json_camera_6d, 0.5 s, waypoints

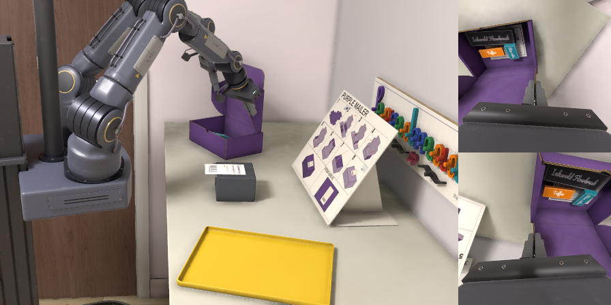R 77 -140 1842, 35 64 68, -73 -27 63, 2. L -49 -241 2018, 20 88 43, -38 -33 86, 2. Base. Camera 1518, 4 -94 -35
{"right": {"position": [0.077, -0.140, 1.842], "rotation": [-0.584, 0.721, -0.372, -0.731, -0.268, 0.627], "gripper": 0.002}, "left": {"position": [-0.049, -0.241, 2.018], "rotation": [-0.904, 0.331, -0.270, -0.380, -0.333, 0.863], "gripper": 0.002}, "base": [0.000, 0.000, 0.000]}

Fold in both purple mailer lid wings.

{"right": {"position": [0.068, -0.139, 1.862], "rotation": [-0.666, 0.726, -0.170, -0.541, -0.315, 0.780], "gripper": 0.003}, "left": {"position": [-0.045, -0.233, 2.015], "rotation": [-0.760, 0.493, -0.423, -0.602, -0.290, 0.744], "gripper": 0.003}, "base": [0.000, 0.000, 0.000]}
